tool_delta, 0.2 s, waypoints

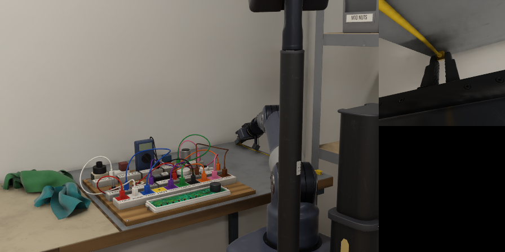R 216 529 2007, -40 57 72, -87 1 -49, 13. Base. Camera 547, -1 22 98, 100 3 0

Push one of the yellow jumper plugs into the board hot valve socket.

R500500500500500500487
